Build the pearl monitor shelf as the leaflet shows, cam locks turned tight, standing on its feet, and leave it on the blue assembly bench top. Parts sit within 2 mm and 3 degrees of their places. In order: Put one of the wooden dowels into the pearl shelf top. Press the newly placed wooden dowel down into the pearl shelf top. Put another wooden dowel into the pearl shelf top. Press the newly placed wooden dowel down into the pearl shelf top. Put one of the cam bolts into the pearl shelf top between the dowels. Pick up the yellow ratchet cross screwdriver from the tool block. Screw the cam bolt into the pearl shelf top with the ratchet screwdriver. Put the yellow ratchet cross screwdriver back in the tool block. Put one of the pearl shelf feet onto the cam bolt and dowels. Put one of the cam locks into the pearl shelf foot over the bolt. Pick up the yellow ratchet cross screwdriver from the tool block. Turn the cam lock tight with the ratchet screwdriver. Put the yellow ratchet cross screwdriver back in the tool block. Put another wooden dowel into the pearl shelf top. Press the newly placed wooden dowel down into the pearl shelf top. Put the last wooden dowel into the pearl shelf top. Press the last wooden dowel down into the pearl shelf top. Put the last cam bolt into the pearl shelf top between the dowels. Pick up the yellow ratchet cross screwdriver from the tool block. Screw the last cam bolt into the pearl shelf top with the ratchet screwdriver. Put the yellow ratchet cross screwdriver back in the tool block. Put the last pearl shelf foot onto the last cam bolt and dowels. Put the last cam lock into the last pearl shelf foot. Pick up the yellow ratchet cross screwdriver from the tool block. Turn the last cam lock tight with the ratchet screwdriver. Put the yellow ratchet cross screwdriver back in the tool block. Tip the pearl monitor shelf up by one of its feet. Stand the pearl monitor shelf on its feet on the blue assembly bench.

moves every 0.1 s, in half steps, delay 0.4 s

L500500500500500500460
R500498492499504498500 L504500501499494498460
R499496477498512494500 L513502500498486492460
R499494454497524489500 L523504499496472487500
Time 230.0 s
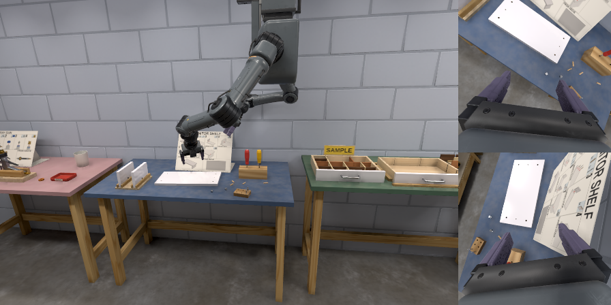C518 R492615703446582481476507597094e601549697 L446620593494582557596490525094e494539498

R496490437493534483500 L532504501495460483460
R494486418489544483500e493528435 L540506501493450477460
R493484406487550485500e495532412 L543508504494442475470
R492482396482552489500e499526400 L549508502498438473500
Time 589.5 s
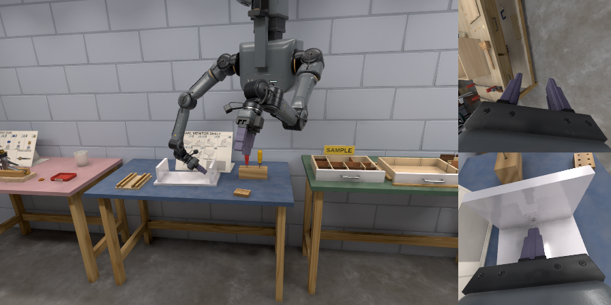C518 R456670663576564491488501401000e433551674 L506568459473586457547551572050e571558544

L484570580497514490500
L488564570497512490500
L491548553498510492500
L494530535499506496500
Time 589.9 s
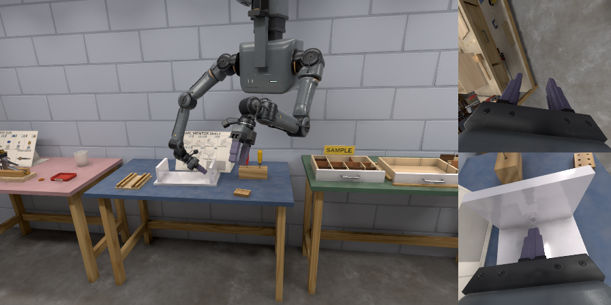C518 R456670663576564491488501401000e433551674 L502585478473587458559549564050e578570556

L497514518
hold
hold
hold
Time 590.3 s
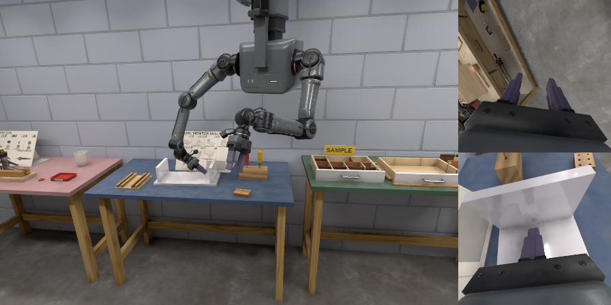C518 R456670663576564491488501401000e433551674 L500597492475587458567547558050e587574560

hold
hold
Le497496489
hold
L502500506500502500500
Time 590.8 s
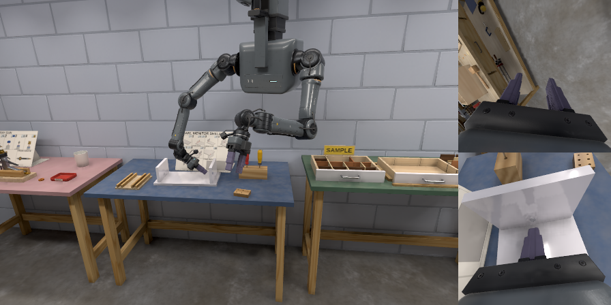C518 R456670663576564491488500401000e433551674 L500598494475587458567547558050e588575561

L507508525
L517514549500504500500
L524520574501506502500
L530528593501506502500
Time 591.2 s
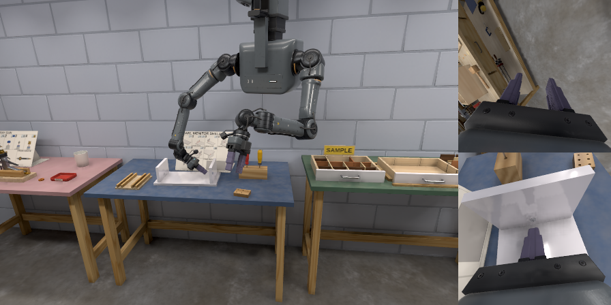C518 R456670663576564491488500401000e433551675 L500598494475587458567547557050e588574559

L534530607502506501500
L537530610507508502500
L536532612509508502500
L535532611509508502500
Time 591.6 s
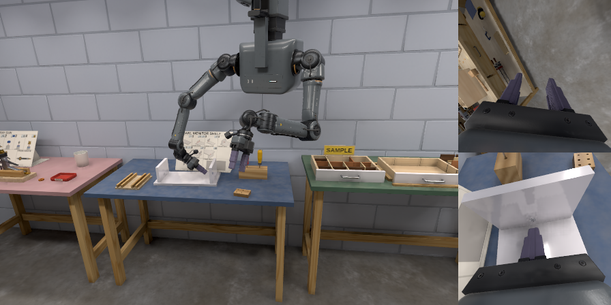C518 R456670663576564491488500401000e433551675 L504602507473587459569547555050e594578565

L535530611511510503500
L536532614515510502500
L534532615519510501500
L534532615520510503500e544494570
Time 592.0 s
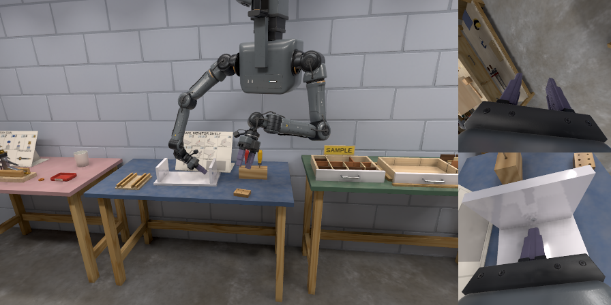C518 R456670663576564491488501401000e433551675 L512609531470588465571546553050e610581576

L535532617522512504500e545488572
L538532614523512501500e539484589
L537532616526512503500e529480610
L536530619528512502500e517474626
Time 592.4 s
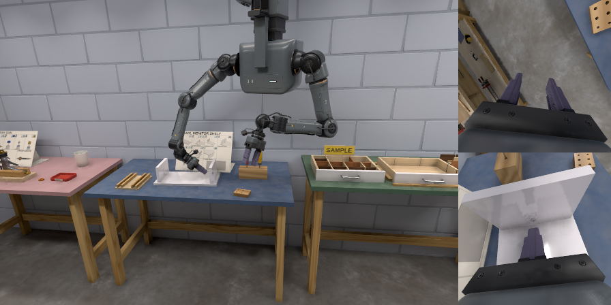C518 R456670663576564491488501401000e433551675 L520615556466591478575541553050e623581588

L536530619530512503500e496464641
L536530619532512503500e473454646
L537530618534514502500e455454628
L536528619537514504500e446462598
